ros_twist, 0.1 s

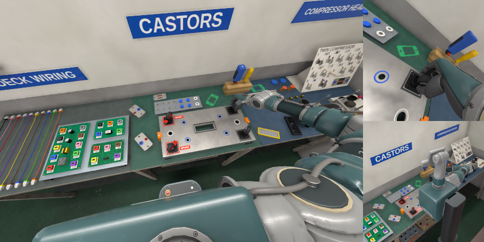R 523 -437 81, 1 2 -100, 100 -1 1, 23, tips 15 26 124, 24 64 126, 6 65 125, -10 43 56, -22 41 51. Base. Head -10 60. Camera 118 -18 718, 49 -8 -87, -17 -98 0

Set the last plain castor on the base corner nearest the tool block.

twist: {linear: {x: 0.000, y: 0.000, z: 0.000}, angular: {x: 0.00, y: 0.00, z: 0.35}}
gripper: {position: 0.008}
thumb: {thumb_x: 0.000, thumb_y: 0.000, thumb_z: 0.000}
index: {index_x: 0.000, index_y: 0.000, index_z: 0.000}
middle: {middle_x: 0.000, middle_y: 0.000, middle_z: 0.000}
ring: {ring_x: 0.000, ring_y: 0.000, ring_z: 0.000}
little: {little_x: 0.000, little_y: 0.000, little_z: 0.000}
cmd_vel: {linear: {x: 0.000, y: 0.000}, angular: {z: 0.00}}
head: {pan: 0.00, tilt: 0.00}
